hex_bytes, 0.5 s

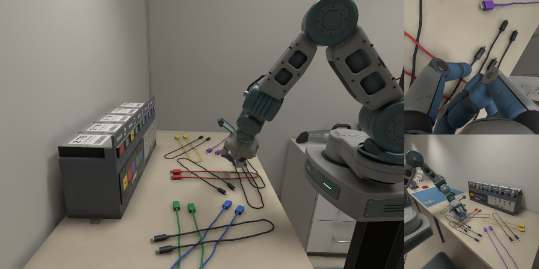R 135 376 833, -3 76 65, 100 0 5, 8, tips 0 -14 158, -23 0 96, 0 14 158, 16 0 126. Base. Camera 434, 1 33 95, 100 -3 0

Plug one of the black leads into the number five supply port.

85D82B9DE7EF7E1821F2A800800800800800800800800800800800800800800800
